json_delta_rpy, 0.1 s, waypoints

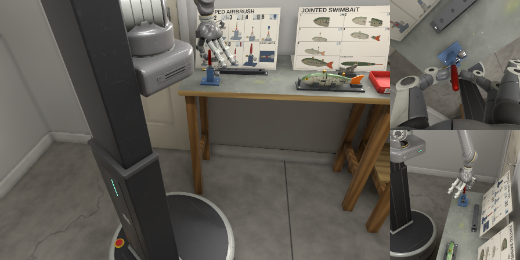R 511 209 935, -1 -7 -100, -5 -100 7, 21, tips 0 -23 158, 30 120 161, 0 21 160, -30 124 157. Base. Camera -343 -645 1471, 51 60 -62, 73 -68 -7

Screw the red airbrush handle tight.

{"arm": {"position": {"x": 0.9, "y": -0.2, "z": 0.5}, "rotation": {"roll": 0.2, "pitch": -0.2, "yaw": 25.0}, "grip": 0.13, "thumb": {"thumb_x": 0.0, "thumb_y": 0.0, "thumb_z": -0.8}, "index": {"index_x": 0.0, "index_y": 3.7, "index_z": -3.6}, "middle": {"middle_x": 0.0, "middle_y": -0.7, "middle_z": -0.1}, "ring": {"ring_x": 0.0, "ring_y": -0.4, "ring_z": 0.4}}, "base": {"forward": 0.2, "left": 0.0, "turn_left": 0.0}}
